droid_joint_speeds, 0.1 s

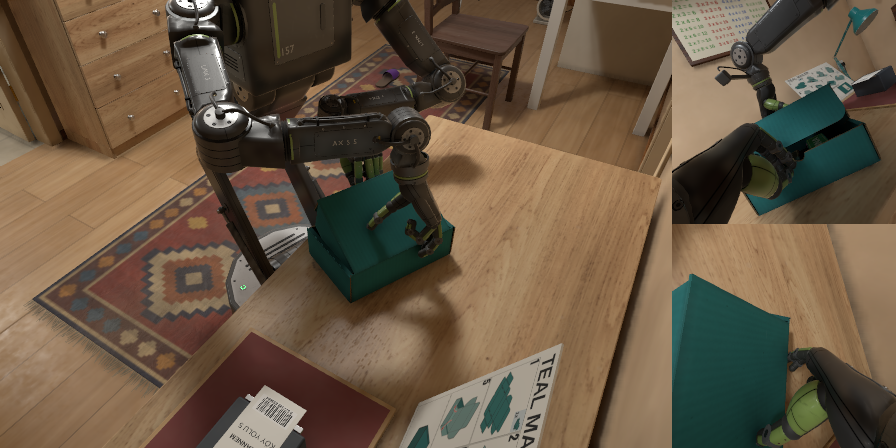R joints 77 25 -84 84 67 -82 11, 527 -107 97, -22 -45 -86, 63 61 -48, 96, tips 19 -8 124, 25 110 122, 6 102 125, -10 40 66, -21 39 60. L joints 45 18 -105 123 -35 -95 100, 367 -58 80, 54 -27 -80, -81 7 -58, 0, tips 16 -42 122, 24 -50 125, 5 -47 124, -10 -41 60, -21 -40 55. Torso joints 401. Base. Camera 997 -627 752, -59 46 -67, 64 77 -3

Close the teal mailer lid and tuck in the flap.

[0.05, -0.15, -0.03, -0.19, 0.06, -0.16, -0.05, 0.14, 0.000, 0.000, 0.000, -0.004, -0.019, 0.006, 0.000, 0.000, 0.000, 0.000, 0.000, 0.000, 0.000, 0.000, 0.000, 0.12, 0.04, 0.20, -0.02, 0.32, 0.15, -0.09, 1.00, 0.000, 0.000, 0.000, 0.000, 0.000, 0.000, 0.000, 0.000, 0.000, 0.000, 0.000, 0.000, 0.000, 0.000, 0.000, 0.000, 0.000, 0.000, 0.00]
